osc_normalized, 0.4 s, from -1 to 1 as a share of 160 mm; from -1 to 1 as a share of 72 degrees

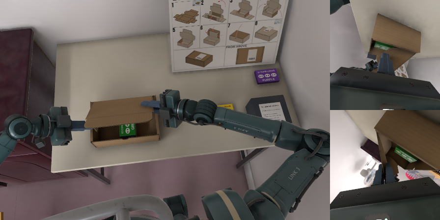R 470 -129 909, 52 76 -39, -68 9 -73, 7. L 464 65 893, -1 -78 -62, 100 -2 0, 0. Base. Camera 116 -96 1709, 37 -10 -92, -30 -95 -1

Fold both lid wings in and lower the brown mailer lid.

[-0.043, 0.005, -0.058, -0.016, -0.105, -0.001, 0.92, -0.028, 0.013, -0.085, 0.000, 0.000, 0.000, 0.99, 0.000, 0.000, 0.000]
